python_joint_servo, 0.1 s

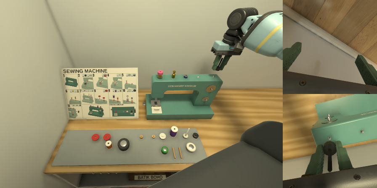R joints 112 66 -81 66 87 -102 20, 503 -579 1072, 0 1 -100, 36 93 1, 24. L joints 3 8 0 32 2 -15 90, 46 355 372, 3 12 -99, -100 1 -3, 110. Torso joints 466. Base. Head -22 43. Camera 151 -31 1390, 68 -27 -68, -38 -93 0
right.servo_j([1.958, 1.158, -1.410, 1.144, 1.510, -1.772, 0.351])
right.gripper.move(0.024)
left.servo_j([0.053, 0.131, -0.004, 0.562, 0.029, -0.260, 1.578])
left.gripper.move(0.110)
torso.move(0.466)
base.move(0.000, 0.000, 0.000)
head.move(-0.385, 0.751)

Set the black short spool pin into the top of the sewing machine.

right.servo_j([1.945, 1.160, -1.410, 1.150, 1.512, -1.759, 0.355])
right.gripper.move(0.015)
